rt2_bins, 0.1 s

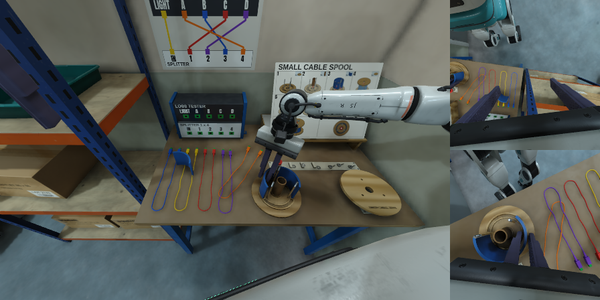R 401 -243 75, -16 19 -97, 78 63 0, 18. L 380 230 404, 0 0 -100, 0 100 0, 128. Base. Camera 147 -22 518, 67 -19 -72, -28 -96 0

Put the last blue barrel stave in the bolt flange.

0 128 128 139 128 128 128 219 128 128 128 128 128 128 0 128 128 128
